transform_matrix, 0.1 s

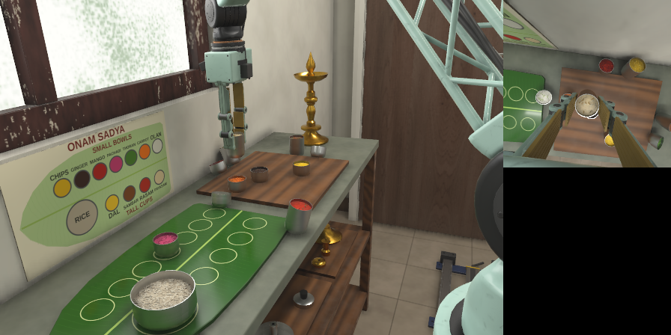R 706 -504 145, 1 -1 -100, 0 -100 1, 51. Base. Camera 147 457 456, 44 -83 -34, -89 -45 -5
matrix: 1.000 -0.003 0.005 0.706 -0.003 -1.000 -0.006 -0.504 0.005 0.006 -1.000 0.145; gripper: 0.051
base: 0.000 0.000 0.000

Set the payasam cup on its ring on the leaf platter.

matrix: 1.000 0.006 0.000 0.672 0.006 -1.000 -0.001 -0.459 0.000 0.001 -1.000 0.157; gripper: 0.041
